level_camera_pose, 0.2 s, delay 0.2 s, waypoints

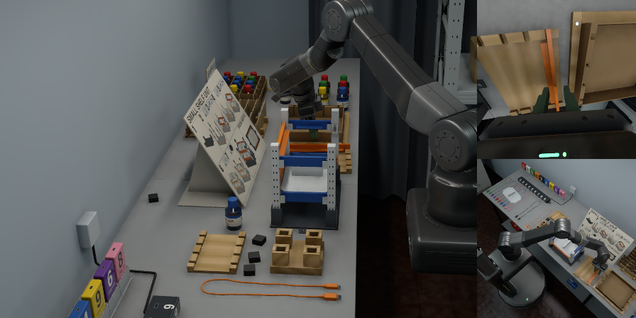R 191 859 2026, 23 97 12, 11 -15 98, 28. Base. Camera 936, -2 42 91, 100 5 0
R548715756523597512511485598028 B500500500

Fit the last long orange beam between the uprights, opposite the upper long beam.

R547716756522597513511484598028
